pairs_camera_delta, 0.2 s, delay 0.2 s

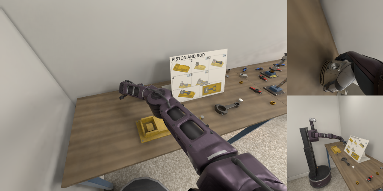R -2 -9 751, 62 54 57, -2 -72 69, 67, tips 13 1 105, 20 80 105, 5 82 105, -8 33 52, -17 33 47. Base. Camera 564, 0 -69 -72

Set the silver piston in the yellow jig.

position x=+0 y=-6 z=-7 rotation rx=-0.1 ry=-0.2 rz=+0.2 grip=-15 thumb thumb_x=+2 thumb_y=+42 thumb_z=-8 index index_x=-2 index_y=-23 index_z=-1 middle middle_x=+0 middle_y=-22 middle_z=-3 ring ring_x=+0 ring_y=+0 ring_z=-2 little little_x=+0 little_y=+0 little_z=-3 | base forward=+0 left=+0 turn_left=+0.0
